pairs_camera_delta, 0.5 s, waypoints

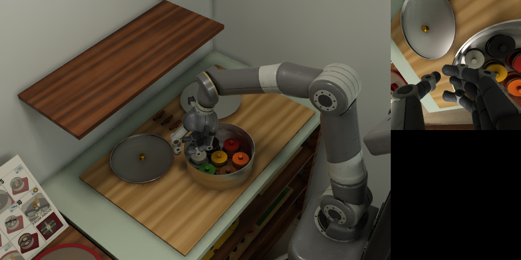R -14 64 1577, -23 73 64, 93 -4 38, 20, tips 0 -48 176, 30 -17 152, 0 -4 167, -30 -17 151. Base. Camera 1321, -4 -69 -73

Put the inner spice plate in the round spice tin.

position x=-90 y=+6 z=+39 rotation rx=+1.4 ry=+16.1 rz=+15.2 grip=-1 thumb thumb_x=+0 thumb_y=+1 thumb_z=+0 index index_x=+0 index_y=+0 index_z=+0 middle middle_x=+0 middle_y=-1 middle_z=+0 ring ring_x=+0 ring_y=+0 ring_z=+0 | base forward=+0 left=+0 turn_left=+0.0
